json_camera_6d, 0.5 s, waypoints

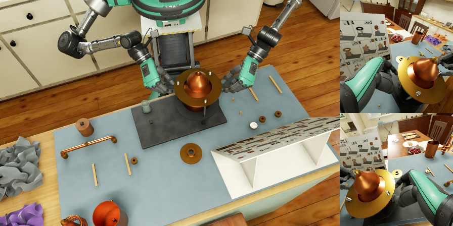R 10 -99 935, 73 35 58, -8 89 -44, 9, tips 11 30 123, 15 65 125, 6 44 72, -10 40 64, -21 39 58. L 196 -101 922, -66 34 67, -1 -90 44, 9, tips 11 -30 124, 15 -65 125, 6 -44 73, -10 -40 64, -21 -39 58. Base. Camera 929, -7 -51 -85
{"right": {"position": [0.010, -0.099, 0.935], "rotation": [0.674, -0.280, -0.683, -0.076, 0.894, -0.441], "gripper": 0.009, "thumb": [0.011, 0.030, 0.123], "index": [0.015, 0.065, 0.125], "middle": [0.006, 0.044, 0.072], "ring": [-0.010, 0.040, 0.064], "little": [-0.021, 0.039, 0.058]}, "left": {"position": [0.196, -0.101, 0.922], "rotation": [-0.755, -0.281, -0.592, -0.013, -0.896, 0.443], "gripper": 0.009, "thumb": [0.011, -0.030, 0.124], "index": [0.015, -0.065, 0.125], "middle": [0.006, -0.044, 0.073], "ring": [-0.010, -0.040, 0.064], "little": [-0.021, -0.039, 0.058]}, "base": [0.000, 0.000, 0.000]}

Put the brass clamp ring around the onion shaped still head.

{"right": {"position": [0.012, -0.099, 0.937], "rotation": [0.669, -0.291, -0.684, -0.067, 0.893, -0.446], "gripper": 0.009, "thumb": [0.014, 0.030, 0.124], "index": [0.015, 0.064, 0.125], "middle": [0.006, 0.044, 0.072], "ring": [-0.010, 0.040, 0.064], "little": [-0.021, 0.039, 0.059]}, "left": {"position": [0.192, -0.101, 0.926], "rotation": [-0.750, -0.292, -0.594, -0.004, -0.896, 0.445], "gripper": 0.008, "thumb": [0.016, -0.031, 0.124], "index": [0.015, -0.064, 0.125], "middle": [0.006, -0.044, 0.073], "ring": [-0.010, -0.040, 0.064], "little": [-0.021, -0.039, 0.058]}, "base": [0.000, 0.000, 0.000]}
